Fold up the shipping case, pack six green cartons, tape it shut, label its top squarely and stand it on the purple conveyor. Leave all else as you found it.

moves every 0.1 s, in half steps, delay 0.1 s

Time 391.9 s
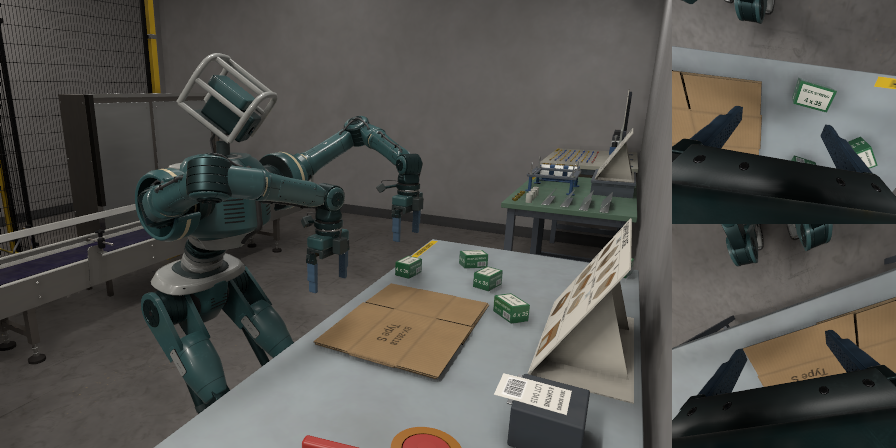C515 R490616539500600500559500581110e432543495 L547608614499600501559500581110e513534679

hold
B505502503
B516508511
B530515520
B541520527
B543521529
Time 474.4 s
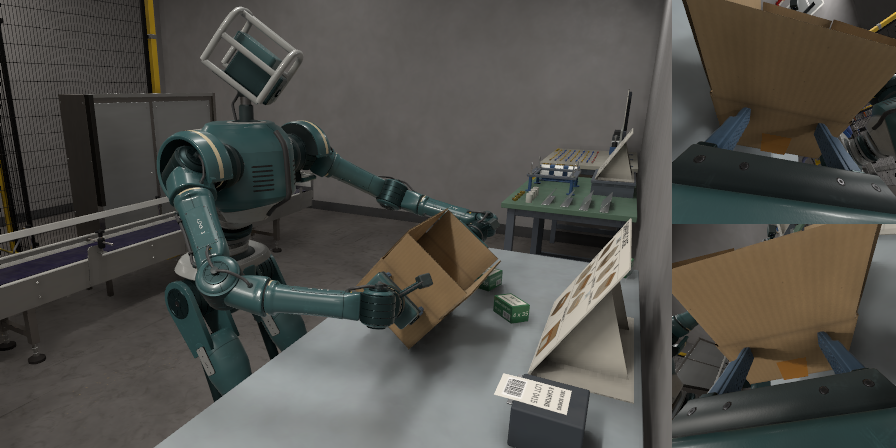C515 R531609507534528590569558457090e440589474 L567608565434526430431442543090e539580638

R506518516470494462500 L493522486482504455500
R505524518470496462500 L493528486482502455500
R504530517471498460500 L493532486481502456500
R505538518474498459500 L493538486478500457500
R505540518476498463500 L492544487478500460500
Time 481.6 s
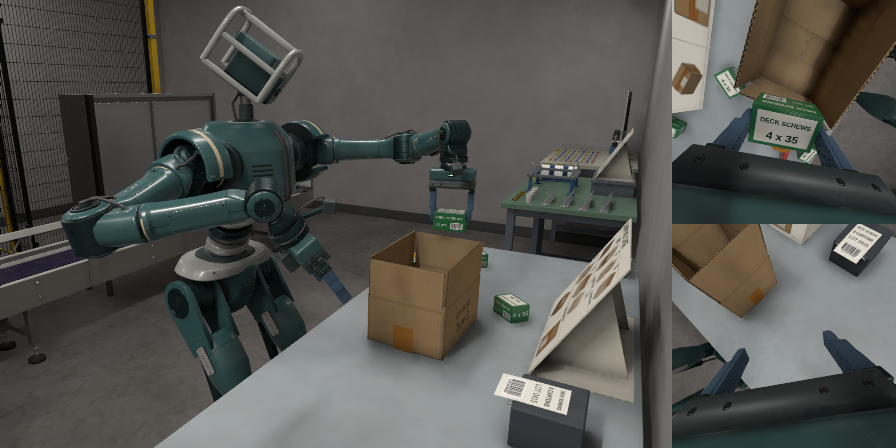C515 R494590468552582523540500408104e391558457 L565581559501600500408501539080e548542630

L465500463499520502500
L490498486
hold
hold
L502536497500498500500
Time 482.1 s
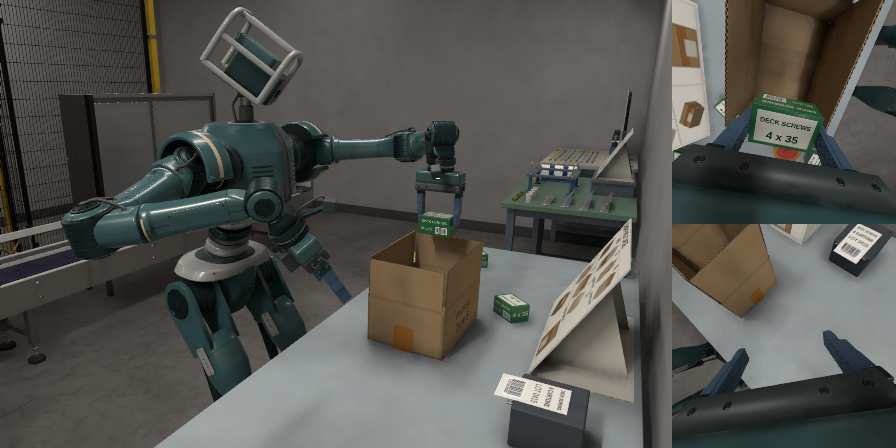C515 R494589468553582523540500408104e391558457 L557581550500600499415500553080e548541623

L507574493
L506592494503498499500
L501588498
L500586500
L501588503
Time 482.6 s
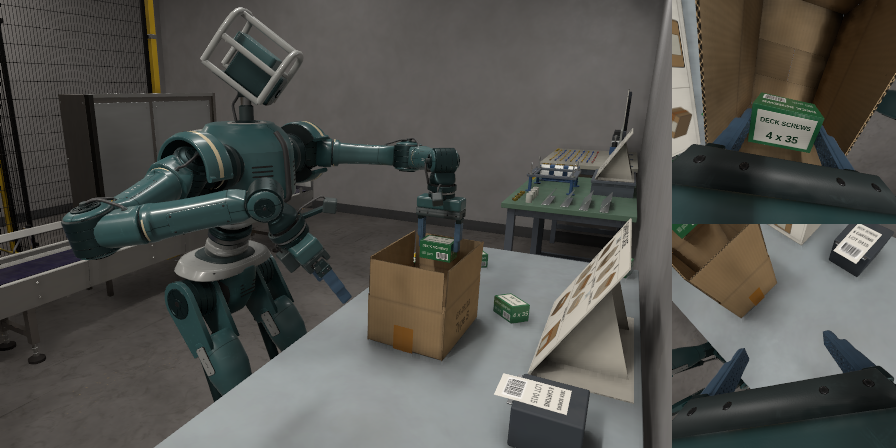C515 R494590468553582523540500408104e391558457 L558598549500600500415500552080e548549623

L500588500
L500588500
L500586500
L500582500
L500568500
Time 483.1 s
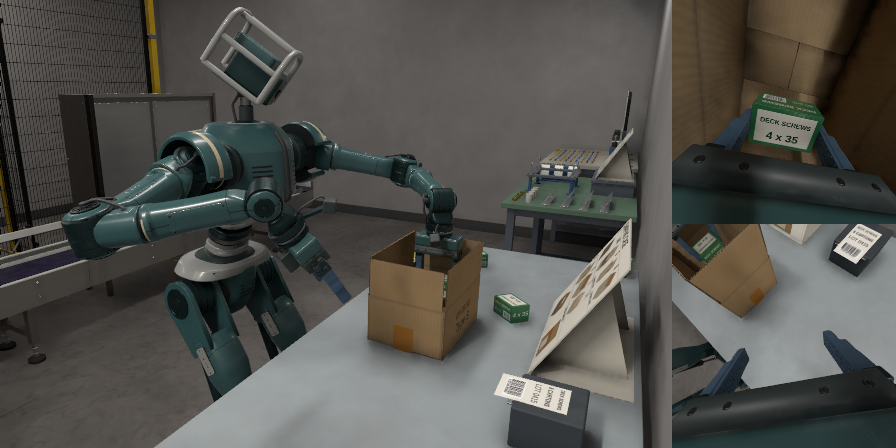C515 R494590468553582523540500408104e391558457 L558623549500600500414500552080e546560622

L500552500
L500536500
L500526500
L500512500
hold
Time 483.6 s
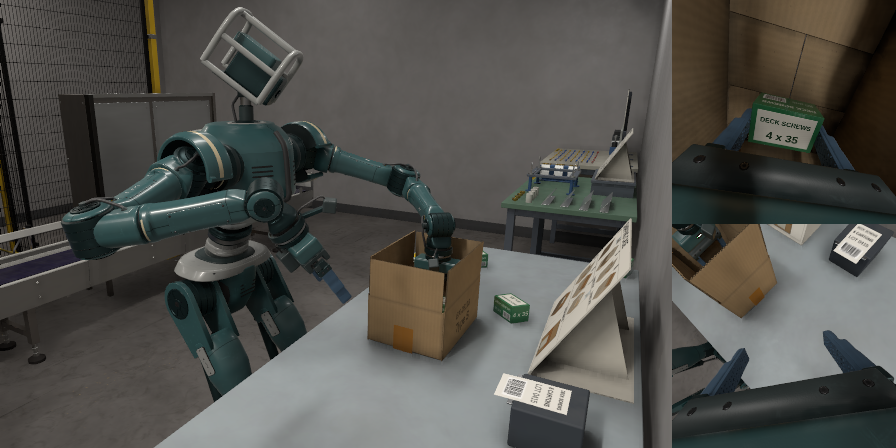C515 R494590468553582523540500408104e391558457 L558636549500600500414500552080e545566621

L499504502
hold
L499506502500500500515
hold
hold
hold
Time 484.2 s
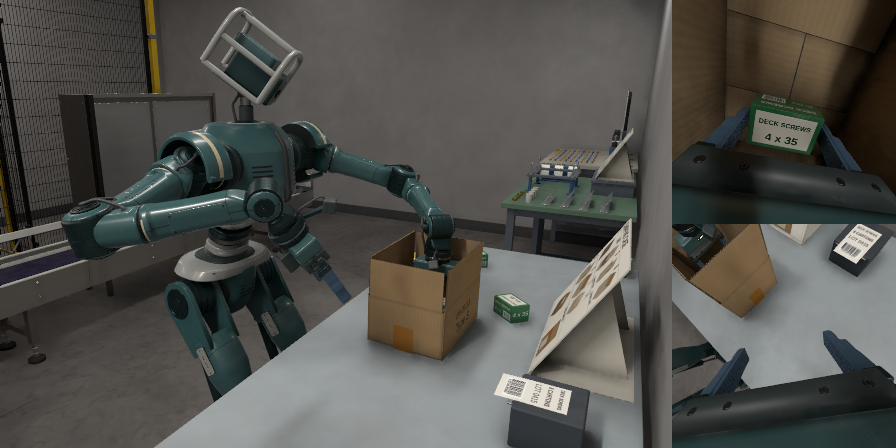C515 R494590468553582523540500408104e391558457 L558637549500600500414500552095e545566621

L500490500
L500446500
L500398500
L500374500
L500374500
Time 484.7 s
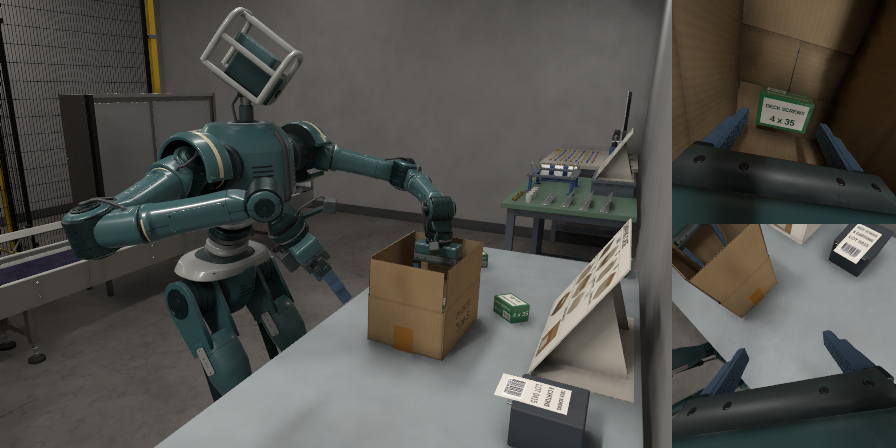C515 R494589468553582523540500408104e391558457 L558622549500600499415501552095e546561623

L498376499
L499378502502498501510
L497382515502494501500
L495398533500486500500
L494442572500470500500
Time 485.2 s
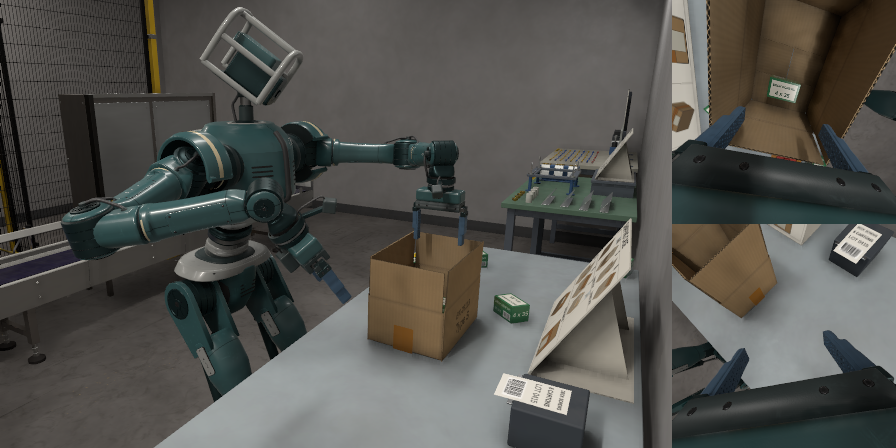C515 R494590468553582523540500408104e391558457 L558587552501600500412501547105e548544626

L491480606499454502500
L491500625501448503500
L489504627501446503500
L488504626500446500500
L488508626500446500500e450498618
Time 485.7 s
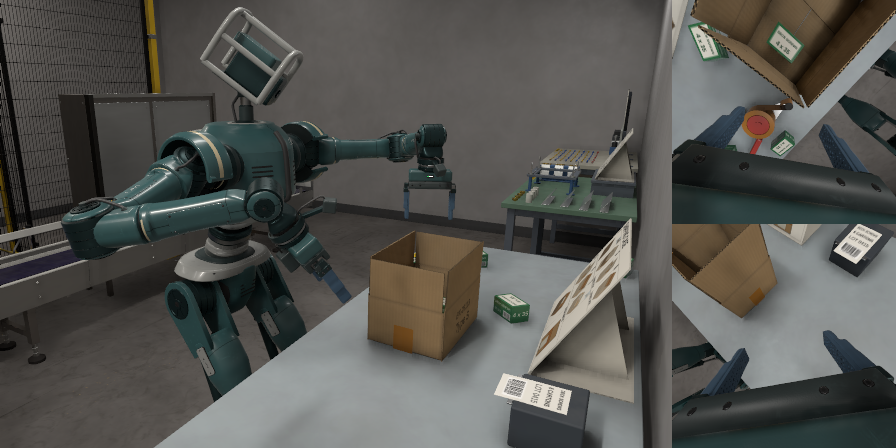C515 R494590468553582523540500408104e391558457 L556584581500600500400500508105e545544650

L488526621502444501500e440500611
L490546615501442503500
L491568602499442502500
L492584593500444500500
L492592586502446501500
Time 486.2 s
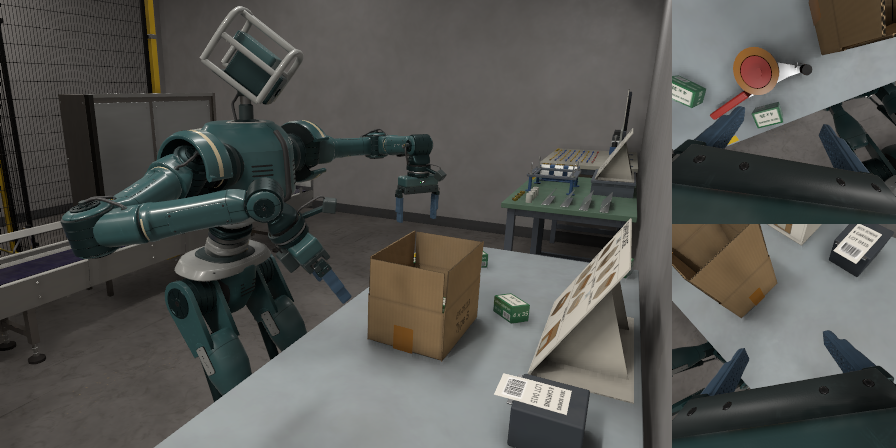C515 R494590468553582523540500408104e391558457 L553596611500600499410500456105e529546680

L493594581502448501500
L493586574500454500500
L495570563501462498500
L498540537501476498500
L498514511
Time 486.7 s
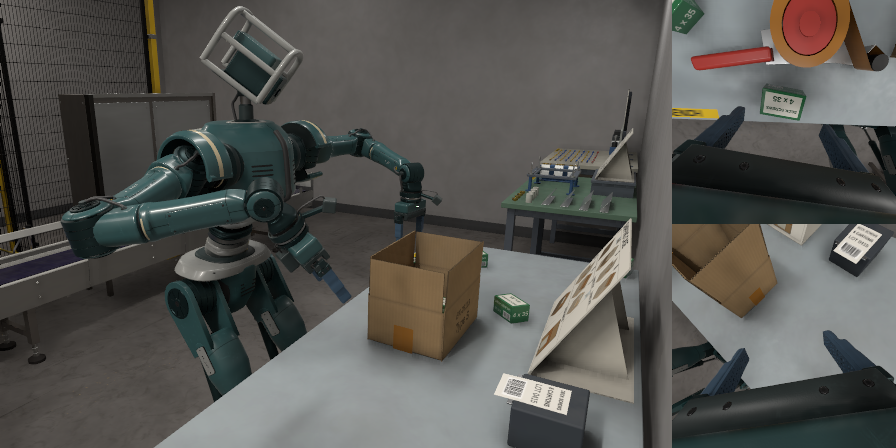C515 R494589468553582523540500408104e391558457 L551618631500600500438500422105e514545693

hold
hold
L503532499
L506562499
L504572498
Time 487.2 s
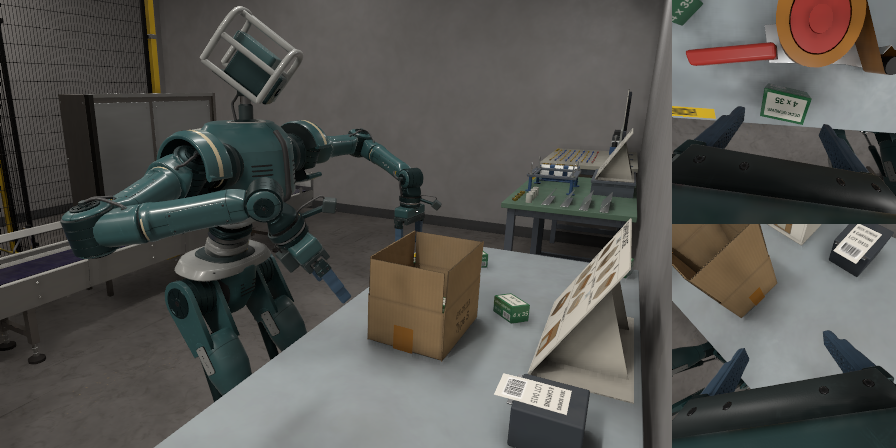C515 R493589468553582523540500408104e391558457 L552623631500600500438500421105e514545692

L504566498
L502556501
L499544502
L498524499
hold
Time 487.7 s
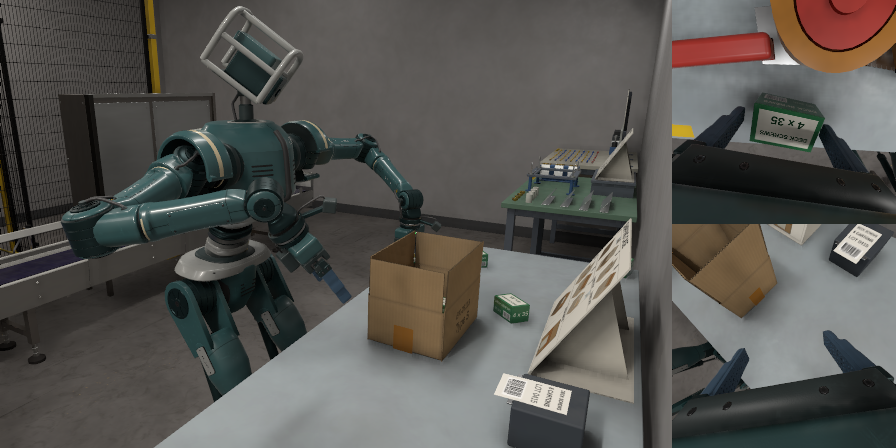C515 R494590468553582523540500408104e391558457 L552638631500600500438500421105e519549689

hold
L500498500500500500466
hold
L500500500
hold
hold
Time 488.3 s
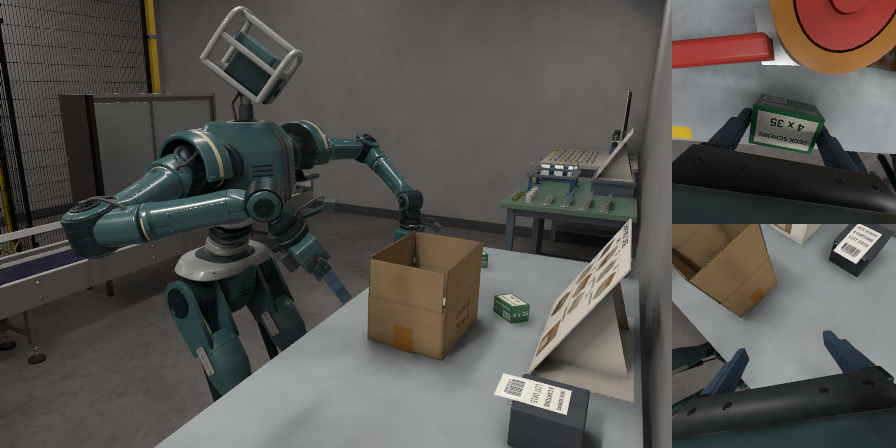C515 R494590468553582523540500408104e391558457 L552638630500600500438500421080e519550689

hold
L500496500
L500474500
L500446500
L500428500
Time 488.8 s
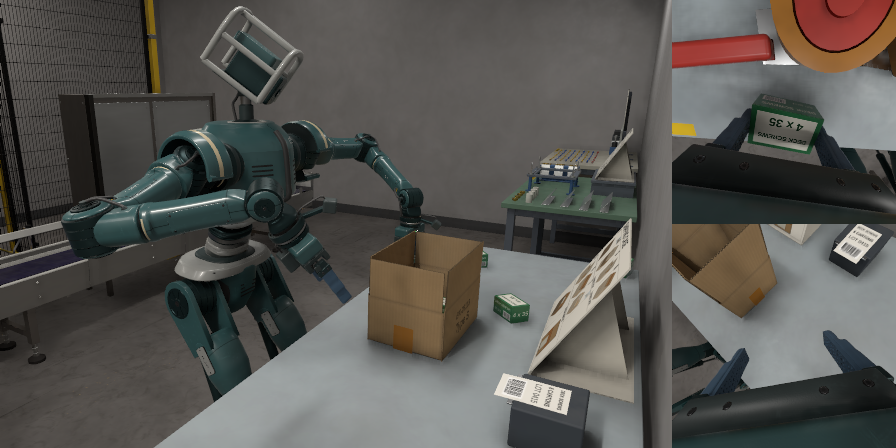C515 R494590468553582523540500408104e391558457 L552632631500600500438500421080e517548690

L500428500
L500454500
L500484500
hold
hold
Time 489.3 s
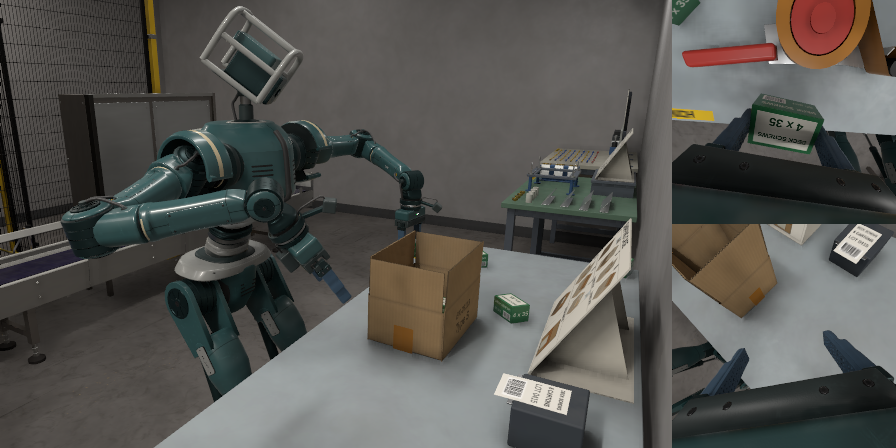C515 R494590468553582523540500408104e391558457 L552622631500600500438500422080e515546692

L500460467500518500500
L499422435500536500500
L498406422500542500500
L498406422499542502500e550500459
Re500504500 L500406423499542502500e554492449
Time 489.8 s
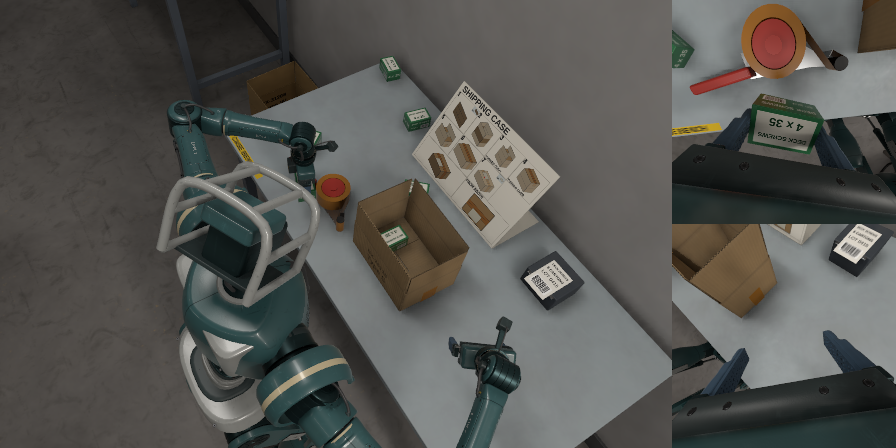C558 R591807363505582557600500491104e552775267 L488824486500600500515500401080e412764492

L567410463500542500500
L571416459500544500500
L578426454500546500500
L588444448500546500500
L596464445500544500500
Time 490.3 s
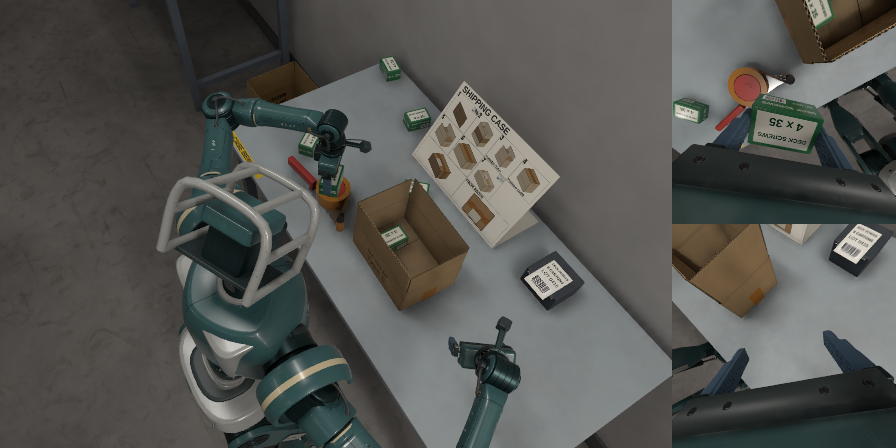C558 R591807363505582557600500491104e552775267 L510801473500600500469500405080e441761497

L600484443500544500500
L603494441500544498500
L603500439500542498500
L603500441500542498500e607488460
L603500441500542498500
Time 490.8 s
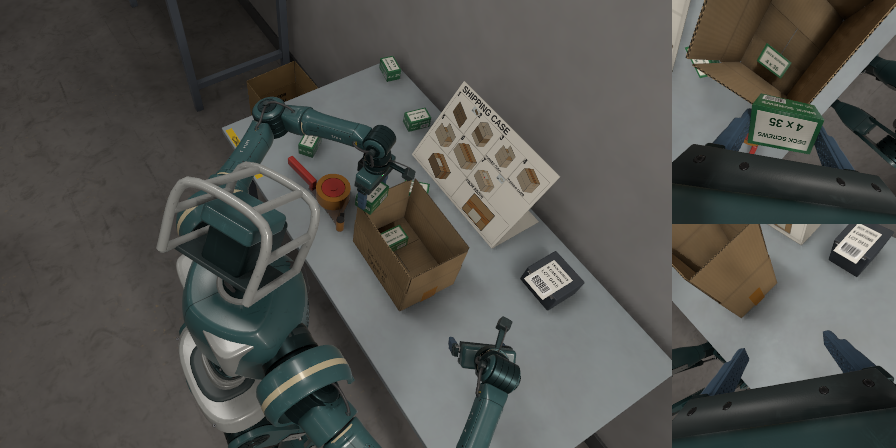C558 R591807363505582557600500491104e552775267 L535798458499600500437499423080e467760492

L602500443500542498500
L594500447500538498500
L579500456500532498500
L546500475502520498500
hold
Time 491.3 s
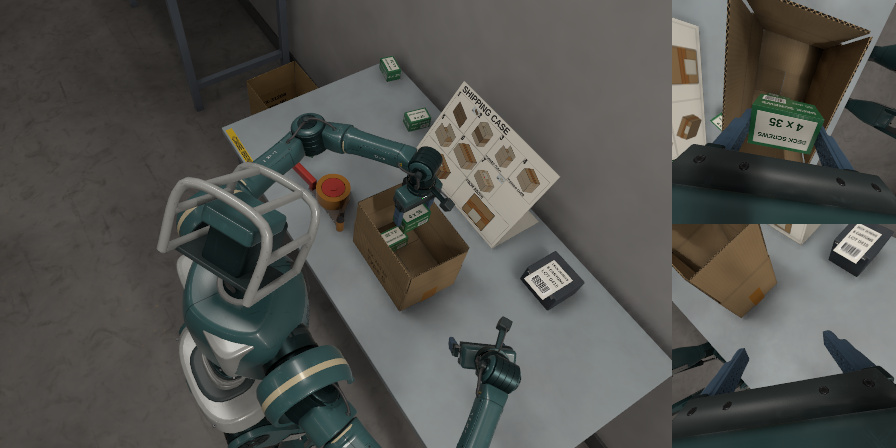C558 R591807363505582557600500491104e552776267 L559798444499600500414499449080e492757477

L502500502
L500500502
L502506500
L504536496498498500500
L509570493
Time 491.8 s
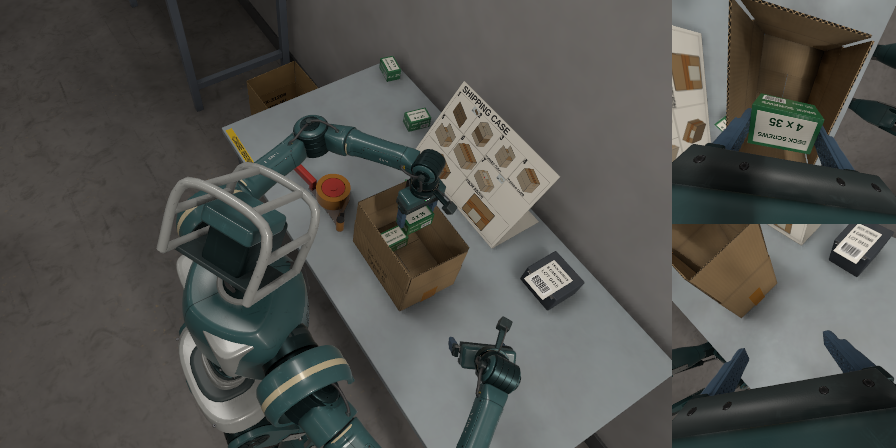C558 R591807363505582557600500491104e552776267 L560800444500600500413500450080e493757476

L508588495500498500500
L504588498
L500590500
L498590502
L500588502
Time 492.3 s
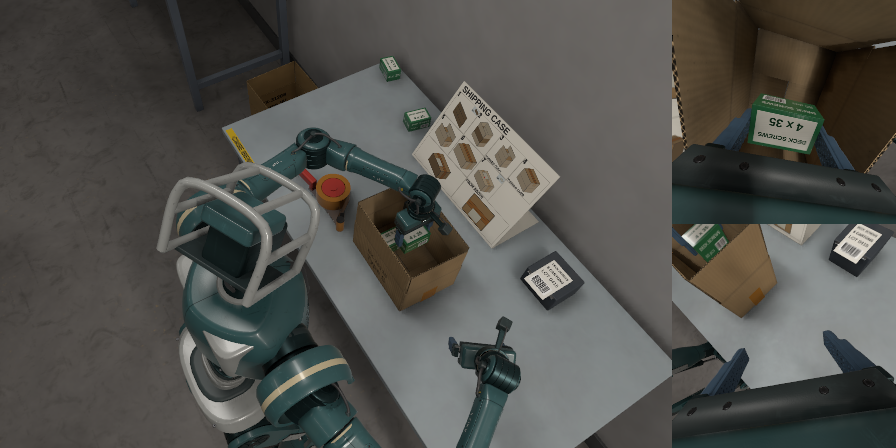C558 R591807363505582557600500491104e552776267 L561824442500600500414500449080e494768475

L500586500
L500586500
L498582504
L496568506
L496552506
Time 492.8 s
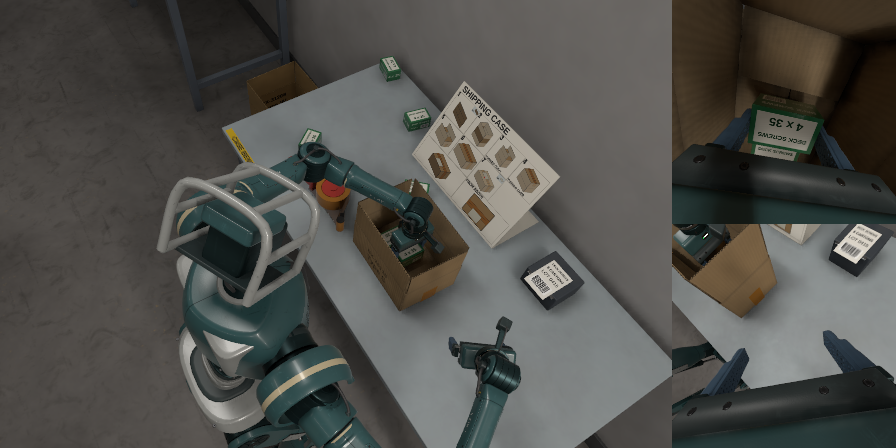C558 R591807363505582557600500491104e552776267 L560849443500600499414500449080e493781473

L498538504
L498526502
L500512500
L500502500
hold
hold
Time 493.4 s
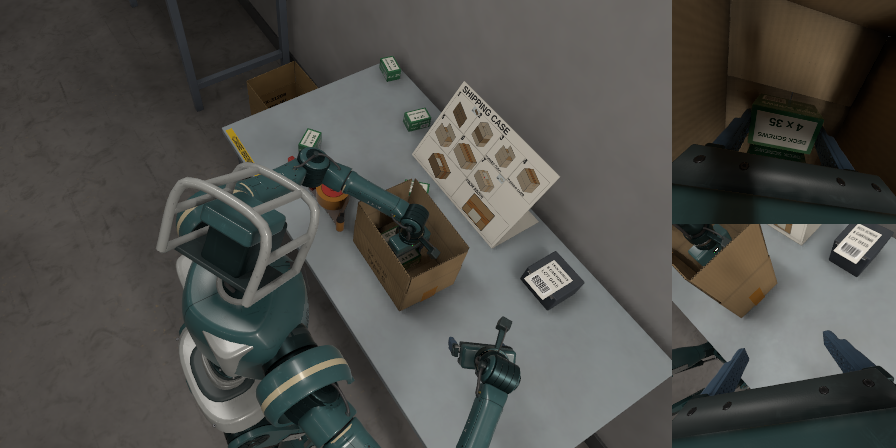C558 R591807363505582557600500491104e552775267 L560855444500600499414500449080e492784472

L500502500502500500515
hold
hold
hold
L500472500
L500422500
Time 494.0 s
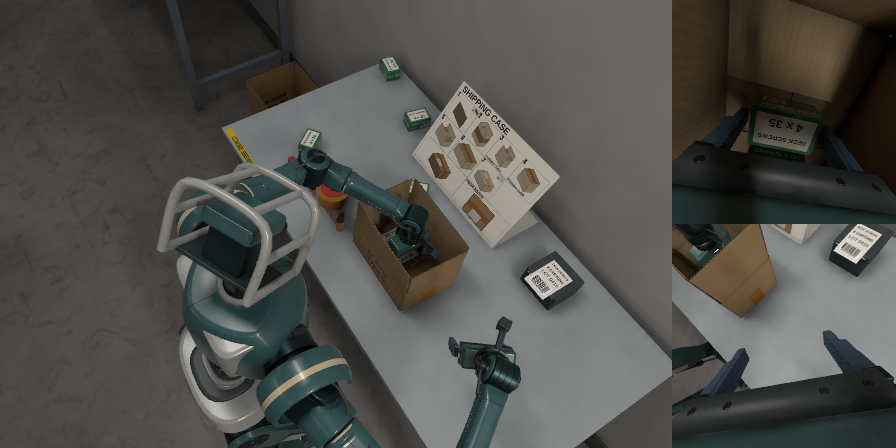C558 R591807363505582557600500491104e552776267 L560855444500600500414500449095e492783473

L500384500
L500376500
L500376500498500502500
L500376500
L496380504500496502500
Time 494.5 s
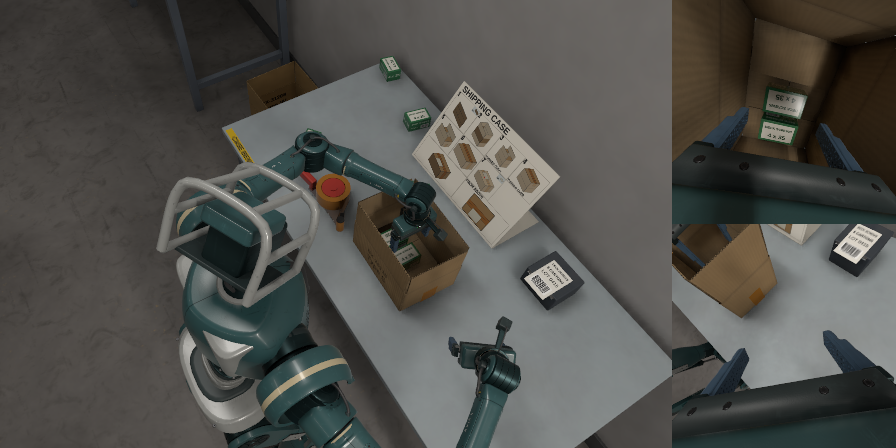C558 R591807363505582557600500491104e552776267 L560827444500600500414500449095e492771476

L491386511500488500500
L480416529500472500500
L464460551500452500500
L453494567500438502500
L451502571500434500500
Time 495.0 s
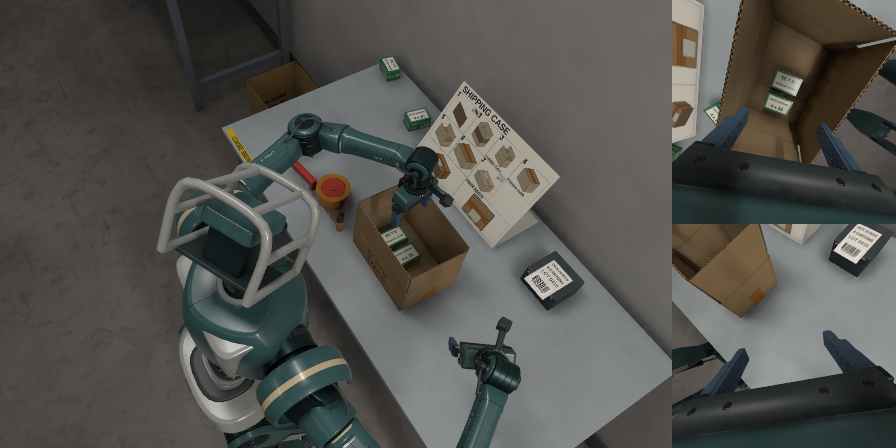C558 R591807363505582557600500491104e552776267 L556802450500600500427500432095e488760481

L451502571500434500510
L451500571500434500500
L451500569500434500500
L451502569500434500500
L451502571500434502500
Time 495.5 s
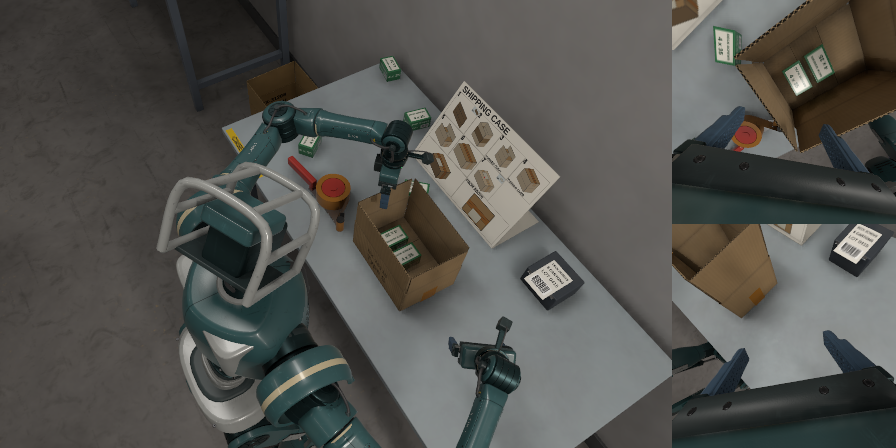C558 R591807363505582557600500491104e552776267 L542802469501600500481500402105e471761491

L451500571500434502500
L451500569500436500500
L451500569500436500500
L451500569500434500500
L451500569500434500500
